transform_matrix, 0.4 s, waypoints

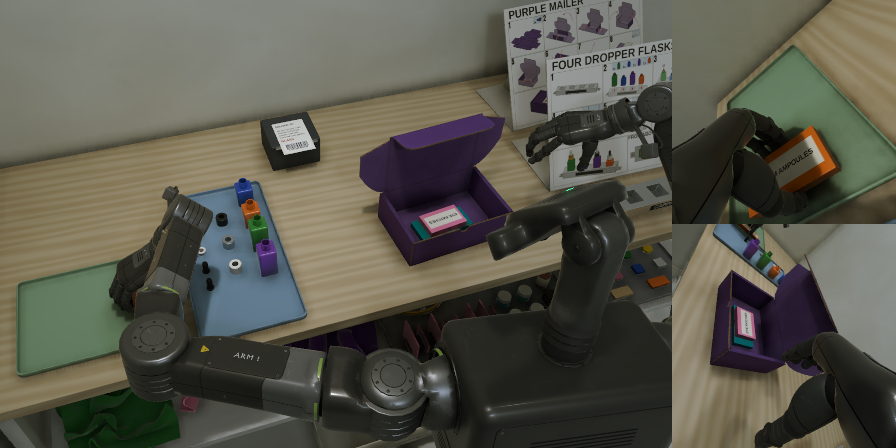R 567 -237 973, 21 13 -97, 23 96 17, 92, tips 15 -8 124, 21 97 127, 4 101 125, -12 101 121, -28 101 104. L 457 616 820, -1 3 -100, 17 -99 -3, 56, tips 15 -7 124, 21 -78 126, 4 -79 126, -12 -77 122, -27 -75 109. Base. Camera -340 371 1838, 67 -11 -73, -15 -99 2
right matrix: -0.951 0.226 0.212 0.567 0.256 0.958 0.126 -0.237 -0.174 0.174 -0.969 0.973; gripper: 0.092; thumb: 0.015 -0.008 0.124; index: 0.021 0.097 0.127; middle: 0.004 0.101 0.125; ring: -0.012 0.101 0.121; little: -0.028 0.101 0.104
left matrix: 0.986 0.167 -0.009 0.457 0.167 -0.985 0.033 0.616 -0.004 -0.034 -0.999 0.820; gripper: 0.056; thumb: 0.015 -0.007 0.124; index: 0.021 -0.078 0.126; middle: 0.004 -0.079 0.126; ring: -0.012 -0.077 0.122; little: -0.027 -0.075 0.109
base: 0.000 0.000 0.000

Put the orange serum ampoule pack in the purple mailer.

right matrix: -0.951 0.226 0.212 0.567 0.256 0.958 0.127 -0.238 -0.174 0.175 -0.969 0.973; index: 0.021 0.102 0.125
left matrix: 0.986 0.167 -0.009 0.458 0.167 -0.985 0.033 0.616 -0.003 -0.034 -0.999 0.859; gripper: 0.036; thumb: 0.018 -0.050 0.115; index: 0.021 -0.056 0.120; middle: 0.004 -0.065 0.122; ring: -0.012 -0.070 0.120; little: -0.027 -0.074 0.109
